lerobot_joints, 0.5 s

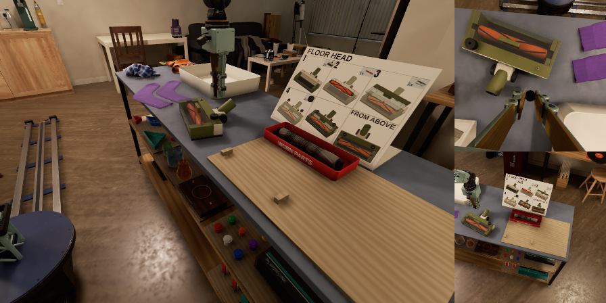R joints 11 58 74 0 48 -8, 971 -186 83, 1 -1 -100, 5 100 -1, 25. Torso joints 143. Base. Camera 486 -966 391, 47 68 -56, 83 -56 1
{"j1.pos": 11.0, "j2.pos": 57.8, "j3.pos": 73.8, "j4.pos": -0.5, "j5.pos": 47.6, "j6.pos": -8.0, "grip.pos": 14, "t1.pos": 143.2, "forward.pos": 0.0, "left.pos": 0.0, "turn_left.pos": 0.0}

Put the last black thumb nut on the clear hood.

{"j1.pos": 11.0, "j2.pos": 52.6, "j3.pos": 85.0, "j4.pos": -0.4, "j5.pos": 42.4, "j6.pos": -20.3, "grip.pos": 9, "t1.pos": 143.1, "forward.pos": 0.0, "left.pos": 0.0, "turn_left.pos": 0.0}
